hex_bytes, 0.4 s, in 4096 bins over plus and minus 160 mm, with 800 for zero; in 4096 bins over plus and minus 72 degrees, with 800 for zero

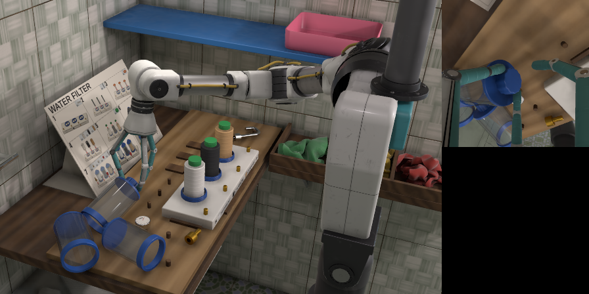R -198 813 1211, -12 98 -16, 99 10 -9, 50, tips 0 -26 200, 33 19 199, -26 19 201. Base. Camera 1702, 2 50 87, 100 -5 0

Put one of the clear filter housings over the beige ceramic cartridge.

79C7C461B7C68667FBCC1800800800800800800800800800800800800
